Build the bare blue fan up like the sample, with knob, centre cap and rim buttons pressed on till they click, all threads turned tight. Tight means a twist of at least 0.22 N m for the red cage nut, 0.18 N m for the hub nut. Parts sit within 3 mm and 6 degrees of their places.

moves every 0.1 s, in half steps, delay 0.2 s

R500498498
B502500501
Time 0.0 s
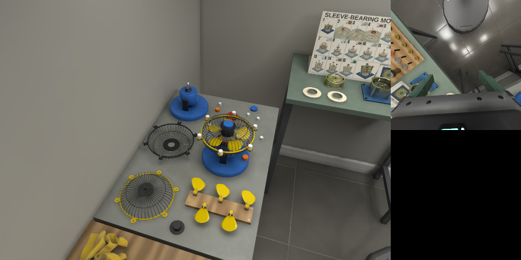C544 R693644444500600500426500433110e718540367

B508500504
R500500500 B515500508
B523499512
B531499516
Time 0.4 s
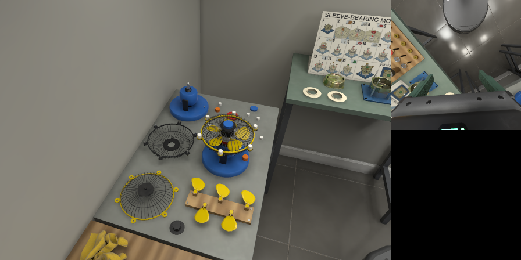C544 R690644445500600500426500432110e716540369

B539499520
B545500523
B551500526
B556500529
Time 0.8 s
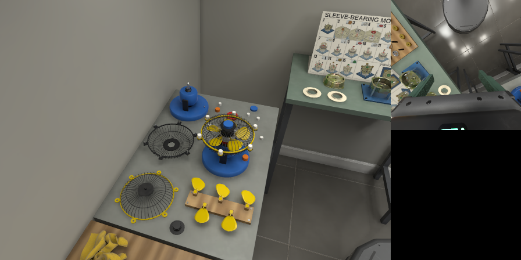C544 R673644454500600500430500428110e703540379

B560499532
B564499533
B568500535
B571500537
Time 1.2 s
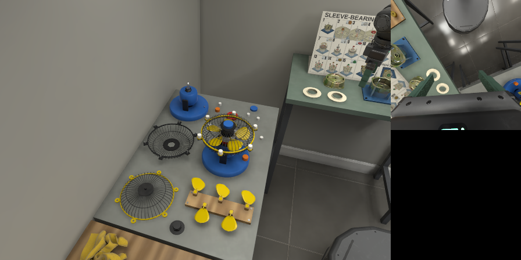C544 R645644465500600500437500422110e682540393

B573500538
B573500538
B573501537
B572500537
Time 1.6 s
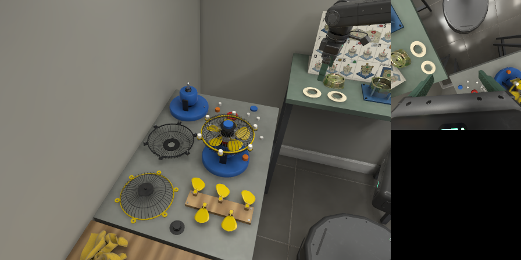C544 R609644476500600500446500416110e654540409

B570500537
B567500536
B564500533
B560500531
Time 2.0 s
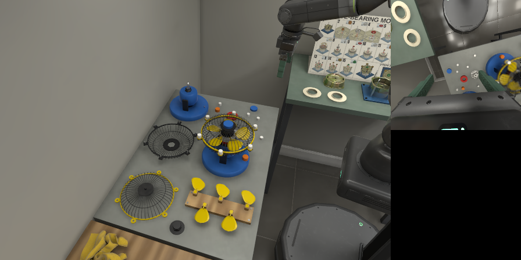C544 R573644483500600500456500410110e625540420

B555499528
B550499526
B543499522
B537500519
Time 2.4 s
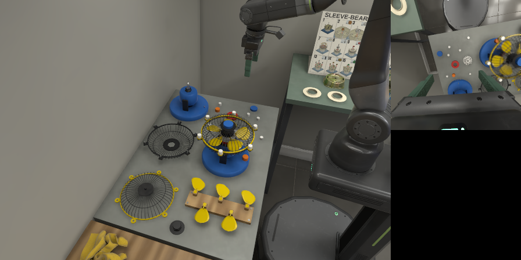C544 R544644485500600500464500407110e601540427

B529500515
B522500512
B514499508
B507499504
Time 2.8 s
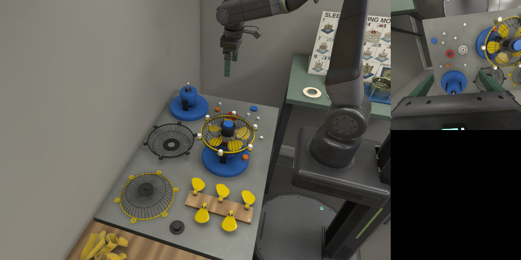C544 R528644485500600500468500405110e588540430

hold
hold
hold
hold
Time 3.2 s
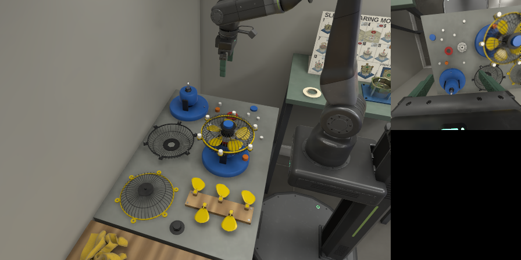C544 R526644485500600500469500405110e586540430

hold
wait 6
R502498498
R504498498
hold
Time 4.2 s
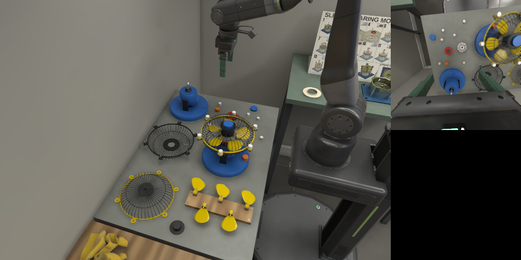C544 R526644485500600500469500405110e586540430

hold
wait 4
R499520506500500500460
R496546515500500500460
R494572523500500500460
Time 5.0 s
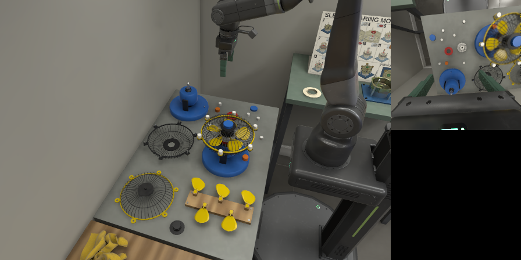C544 R526645485500600500469500405110e585540431

R493586529
R493594531500500500460
R492596533500500500474
R491596531
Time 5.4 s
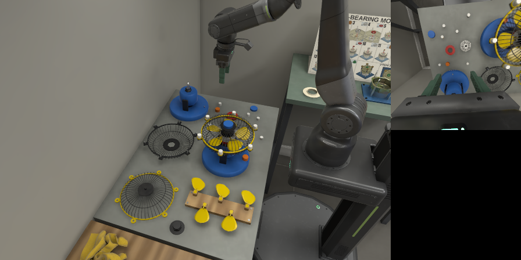C544 R525663491500600499469499405070e575546440

R491594531502500502500
R494594533
R493594531
R493590529
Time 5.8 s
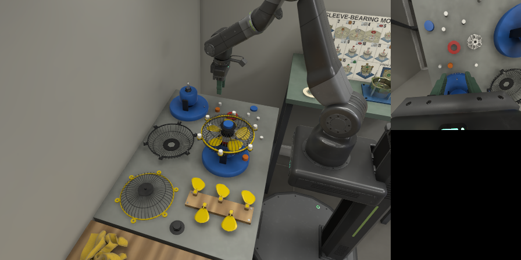C544 R523683498500600500469500405044e562556451

R495584525
R498562516
R499540506
R500518500
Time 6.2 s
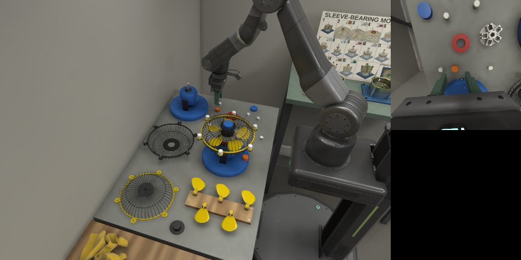C544 R521701504500600500469500405044e552567460

hold
R502498498
hold
hold
hold
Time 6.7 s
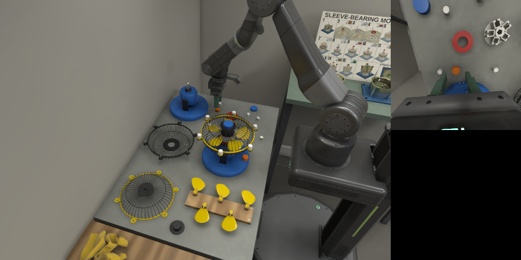C544 R521704504500600500469500405044e551568461

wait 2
R502522498
R500544498
R500548500
R500534500
R502516498
R502504498
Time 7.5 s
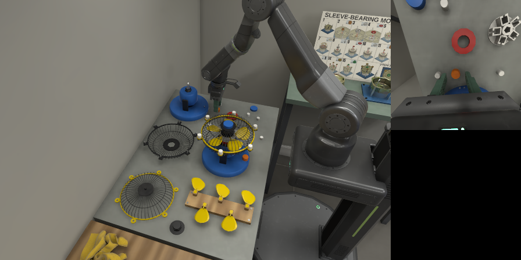C544 R521712504500600500469500405044e547574464

hold
hold
R502498498500500500460
R502498498500500500460
R500498498500500500460
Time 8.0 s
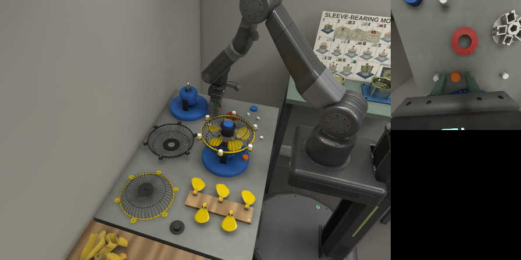C544 R521713504500600500469500405044e547575464

R500498500500500500466
hold
hold
hold
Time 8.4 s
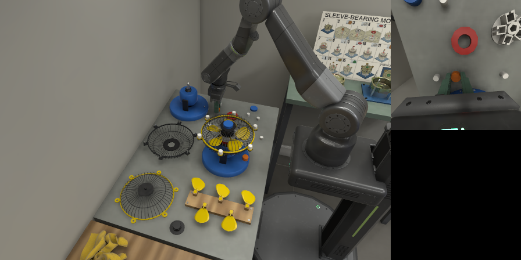C544 R521713504500600500469500405022e547575464

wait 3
R502492498
R500480498
R488452497
R473428495
R457416493
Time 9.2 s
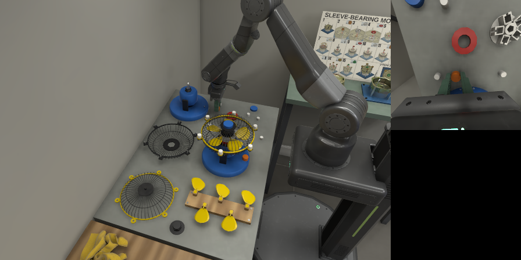C544 R521710504500600500469500405022e548574464

R445422492
R443442494
R453466493
R471496495
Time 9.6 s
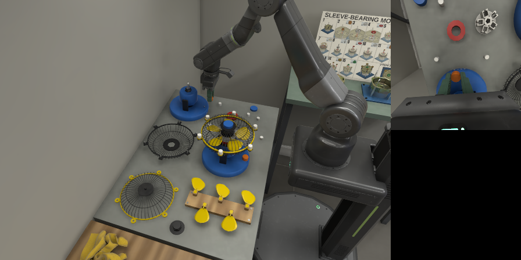C544 R511694503500600500469500405022e551566457

R488516497
R498516498
R502506500
hold
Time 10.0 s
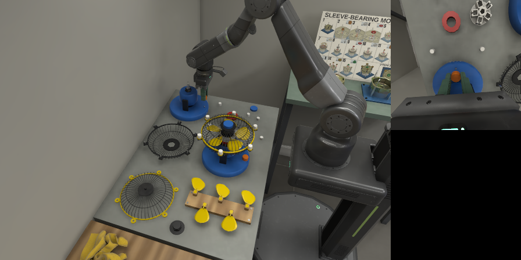C544 R505694503500600500469500405022e548568456

hold
R502498498
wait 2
R502518498
R502538498
R502546498
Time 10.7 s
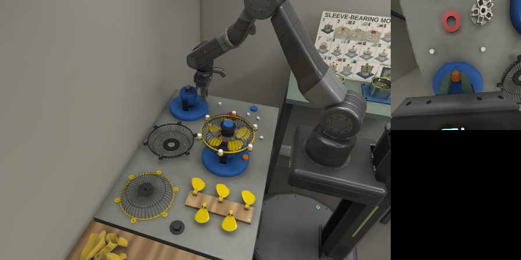C544 R505695503500600500469500405022e548569456

R502538498
R502526498
R502516498
R500506498
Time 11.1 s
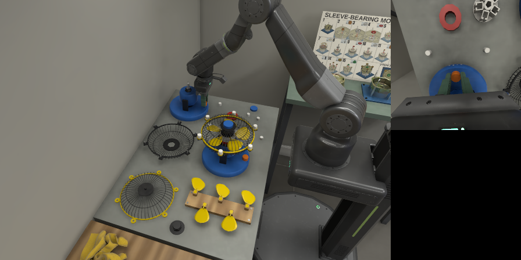C544 R506704502500600500469500405022e544573459

R502502498
hold
hold
R502500498500500500512
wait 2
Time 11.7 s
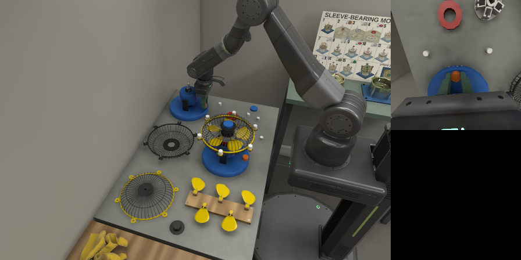C544 R505705502500600500469500405022e544574459

R502498498
hold
hold
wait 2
R500484500
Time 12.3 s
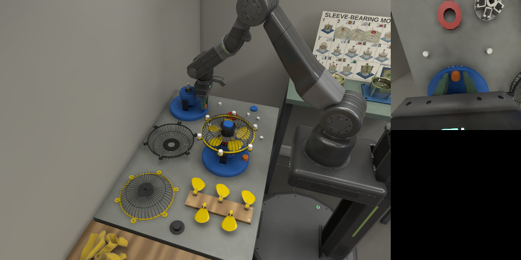C544 R506705502500600500469500405034e543574459

R502472502
R505478510
R508492517
R508498521
R508500519
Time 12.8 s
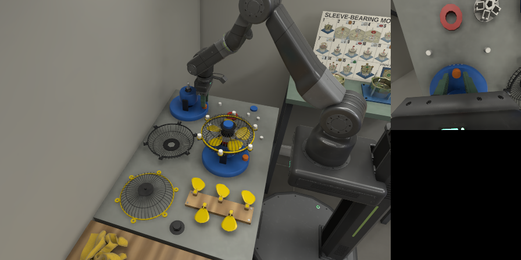C544 R506702504500600500469500405034e545572459

R505506511
R500512504
R500510500
hold
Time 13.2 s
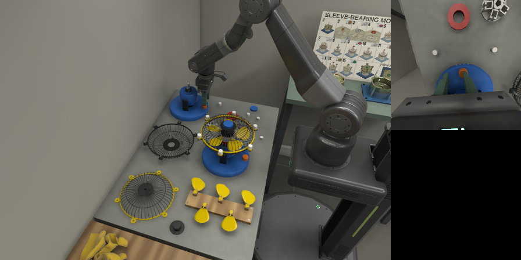C544 R507703507500600500469500405034e545574461

hold
hold
R502508498
R502516498
R502522498
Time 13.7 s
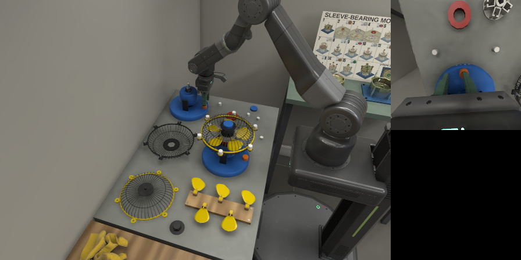C544 R507704508500600500469500405034e545574461

R502528498
R502528498
R502528498
hold
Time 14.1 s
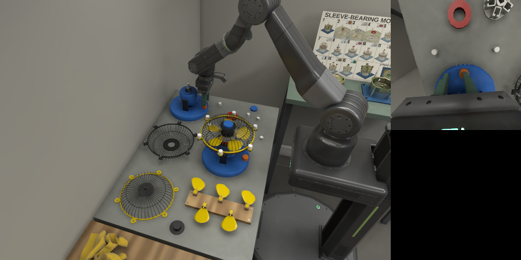C544 R507704508499600499469499405034e545575462

hold
R502506498504500498490
R506480497
R518442496
R527410491
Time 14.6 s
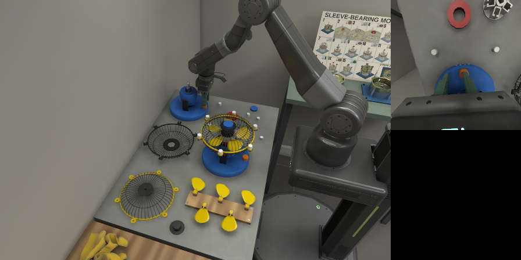C544 R507704508500600499469499405034e546574461

R518414480502504500500
R496438464502508500500
R468462443504510498500
R446478427504514498500
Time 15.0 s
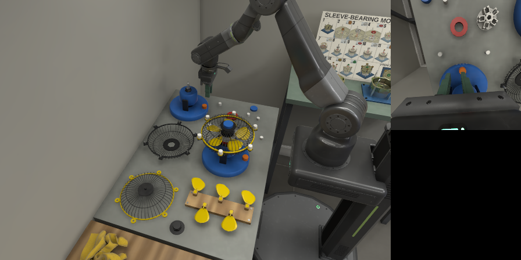C544 R510688505500600501467501406024e553563454

R433490417506516497500
R430496413506516497500
R430502411506516497500
R430508413506516497500
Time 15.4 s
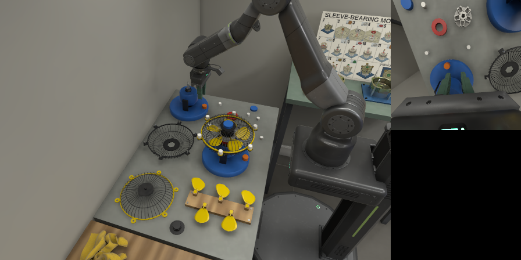C544 R498684489502600505458505410024e548562443

R430512415506516497500
R430516415504516498500
R432516415504516498500
R432516415504516498500
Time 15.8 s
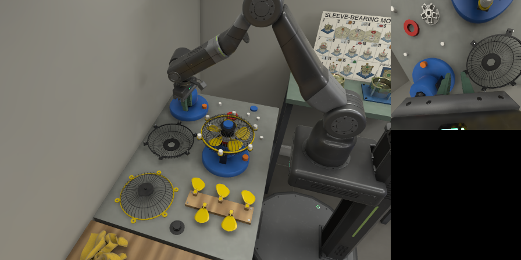C544 R483686471506599509447510416024e539567432

R432514413506516497500
R430514413506516497500
R430514415504516498500
R433516417504516498500
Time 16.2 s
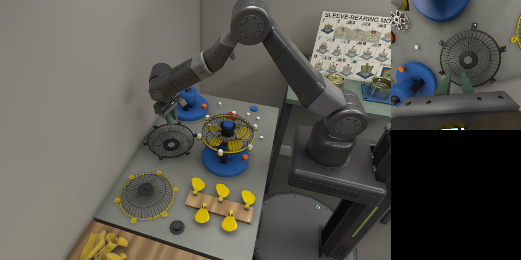C544 R470689455509599511439514422024e532573424

R437516422504516498500
R446516429504514498500
R467520455502508498500
R486524479500504498500
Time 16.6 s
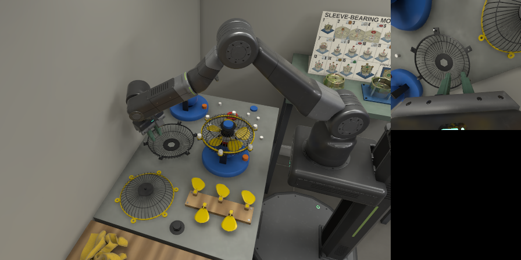C544 R453693435514598514430519432024e521587412

R498518496
hold
hold
hold
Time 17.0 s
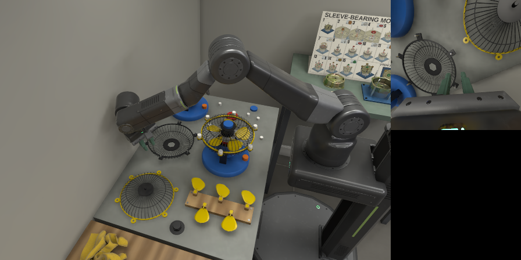C544 R450698431515598514428521434024e519591410

hold
hold
R502498504
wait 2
R502498502
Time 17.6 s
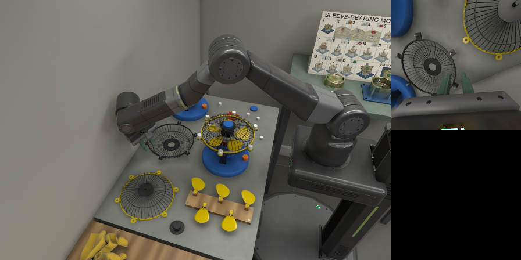C544 R450698431515598513428520434024e519591410

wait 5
R509524505500500502500
R513550509
R511554509
R507538507
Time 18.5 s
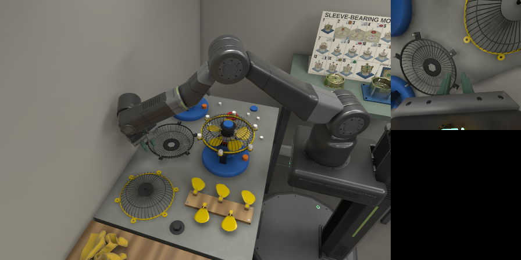C544 R451701432515598514428520434024e519592411

R504520504
R504506502
hold
hold
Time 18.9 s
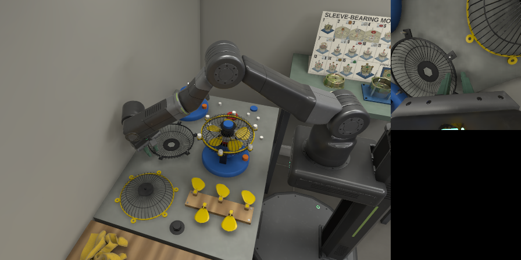C544 R452709433515598514428520434024e517596411

R502498502500498500476
hold
hold
R502498500
hold
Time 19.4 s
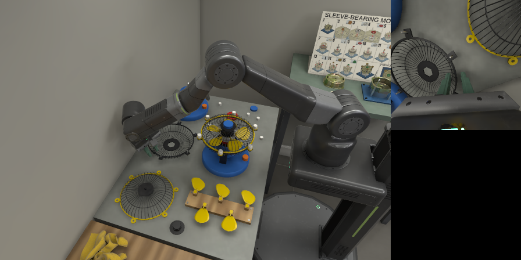C544 R452708433514598514428520433024e517595411

hold
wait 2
R502492502
R502482502
R507462509500496500500
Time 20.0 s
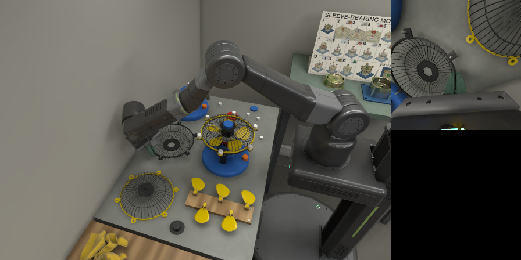C544 R452708433514598514428520433003e517595411

R516442518500492500500
R528426533500484500500
R537416546500476500500
R542414554502472498500
